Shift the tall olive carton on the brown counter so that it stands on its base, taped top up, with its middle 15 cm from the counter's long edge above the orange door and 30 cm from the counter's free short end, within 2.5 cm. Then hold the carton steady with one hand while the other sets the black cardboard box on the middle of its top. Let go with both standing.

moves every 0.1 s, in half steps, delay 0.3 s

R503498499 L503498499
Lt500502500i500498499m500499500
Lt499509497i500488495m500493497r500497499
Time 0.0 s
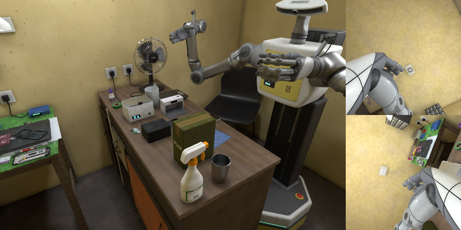C530 R511540541495486401408540498104t509490633i525612635m507613635r489613631e544622603 L565542405409486538539498592104t509510633i525388635m507387635r489387631e685503386

Lt498519490i500479487m500484490r500492495
Lt497524485i500475480m500476483r500482488
Lt498520486i500481482m500478482r500475481
Lt499511490m500488488r500482486
Lm500493493
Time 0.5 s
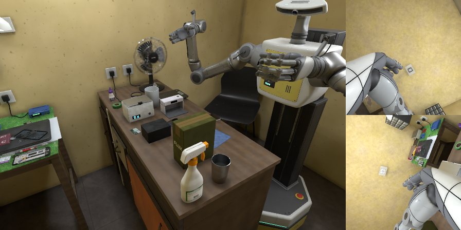C530 R511540541495486401408540498104t509490633i525612635m507613635r489613631e544622603 L565542405409486538539498592104t507524627i525373627m507376629r489382628e685503386

Lt500502498m500497497r500495494
hold
Rt500498500i500503499m500501500 Lr500497497
Rt499491496i500512494m500507496r500503498
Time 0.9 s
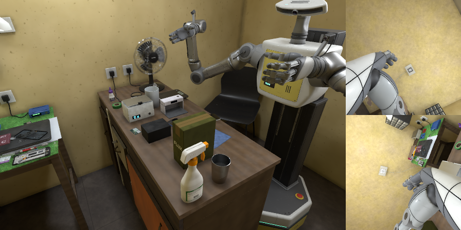C530 R511540541495486401408540498104t509490633i525612635m507613635r489613631e544622603 L565542405409486538539498592104t506538615i525357612m507358613r489360612e685503386

Rt498481490i500521487m500513491r500512493
Rt497476485i500524482m500520485r500522486
Rt498480486i500519482m500520484r500522483
Ri500511488r500518484
